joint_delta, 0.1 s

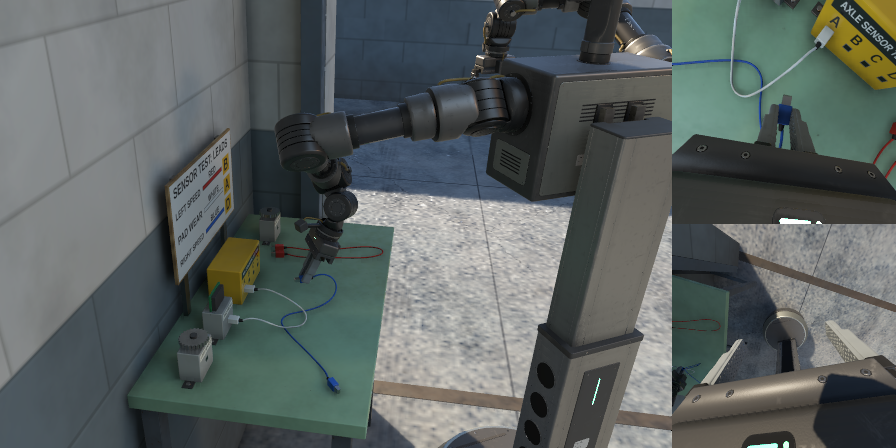R joints 121 11 -110 88 -78 31 164, 549 -111 436, 0 0 -100, 0 -100 0, 110. L joints 55 75 -99 115 -70 -46 38, 282 570 80, 3 43 -90, 100 -8 0, 17. Torso joints 917. Camera -951 980 869, 83 -33 -44, -36 -93 3

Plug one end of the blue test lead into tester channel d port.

R500500500499500500499500 L499494517445618503241483
